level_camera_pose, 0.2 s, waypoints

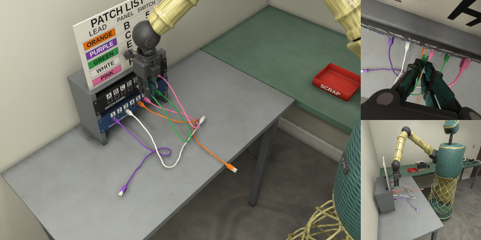R -130 827 959, -8 99 7, 69 1 72, 12. Base. Camera 1029, -1 72 70, 100 2 0
R468707490492599507569501572012 B500500500

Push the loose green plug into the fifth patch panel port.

R467707490490599508570501572000
